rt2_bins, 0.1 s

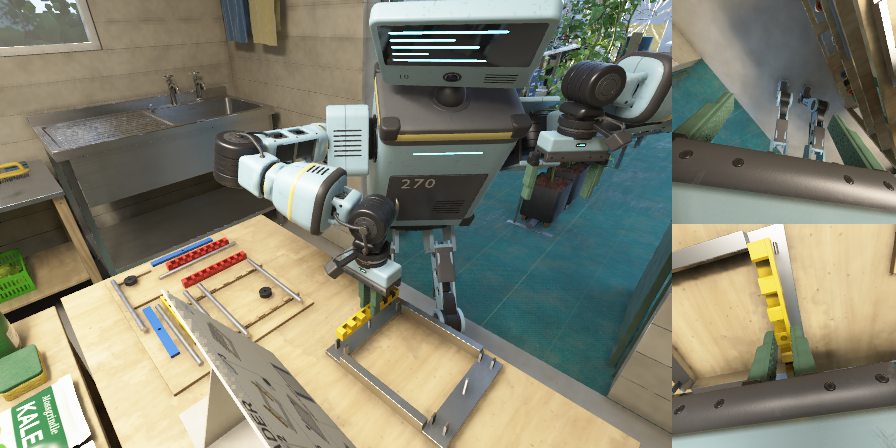R 464 -210 78, 0 1 -100, -71 -70 0, 17. L 352 175 275, 0 0 -100, 0 -100 0, 110. Base. Camera 1002 -268 597, -86 -1 -51, 0 100 -2

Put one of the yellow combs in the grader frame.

0 128 128 124 128 128 128 236 128 128 128 128 128 128 0 128 128 128
